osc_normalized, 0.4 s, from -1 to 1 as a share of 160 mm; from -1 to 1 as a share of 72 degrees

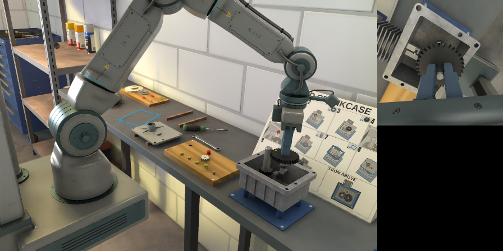R 476 -309 192, 0 0 -100, -82 -57 0, 11. Base. Camera -213 -694 582, 61 68 -40, 75 -66 2

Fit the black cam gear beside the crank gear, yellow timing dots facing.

[-0.002, -0.004, -0.227, 0.002, -0.001, -0.005, 1.00, 0.000, 0.000, 0.000]
